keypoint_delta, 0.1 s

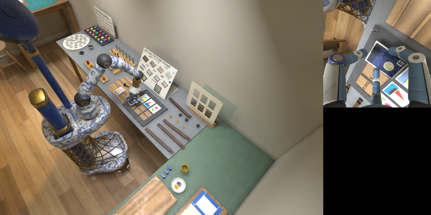R -258 1294 1022, -32 91 -28, 69 42 59, 56, tips 0 -33 146, 33 17 146, -34 17 146. Base. Camera 2186, 0 81 59, 100 0 0

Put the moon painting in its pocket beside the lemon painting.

R510518490512507509492494491t500500500i493499499m507499498 B500500500
